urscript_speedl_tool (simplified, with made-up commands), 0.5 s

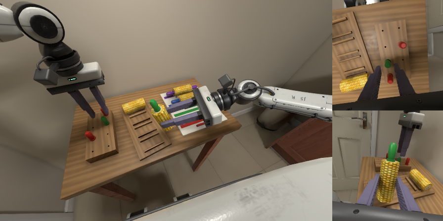R -6 308 237, -93 34 -11, -12 -1 99, 42. L -242 313 269, 0 100 0, -93 0 -37, 34. Base. Head -16 49. Camera 422, 0 75 66, 100 0 0

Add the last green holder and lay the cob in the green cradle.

right: speedl(in_tool([-0.001, 0.000, 0.001, -0.01, 0.00, 1.17]), a=5)
right: rq_move(177)
left: speedl(in_tool([-0.001, 0.001, 0.082, 0.00, 0.00, 0.00]), a=5)
left: rq_move(186)
set_base([0.000, 0.000, 0.000])
set_head([0.00, 0.00])
